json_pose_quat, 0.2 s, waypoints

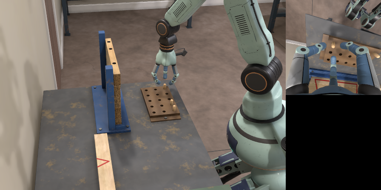R 295 -223 65, 0 0 -100, 10 100 0, 44, tips 0 -30 146, 25 15 147, -26 15 147. Base. Camera 422 1109 876, -2 -83 -56, -100 2 1
{"arm": {"position": [0.295, -0.223, 0.065], "rotation": [0.001, 0.049, 0.999, 0.001], "gripper": 0.044, "thumb": [0.000, -0.030, 0.146], "index": [0.025, 0.015, 0.147], "middle": [-0.026, 0.015, 0.147]}, "base": [0.000, 0.000, 0.000]}

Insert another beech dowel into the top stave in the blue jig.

{"arm": {"position": [0.294, -0.223, 0.050], "gripper": 0.020, "thumb": [0.000, -0.018, 0.146], "index": [0.014, 0.009, 0.147], "middle": [-0.016, 0.009, 0.147]}}
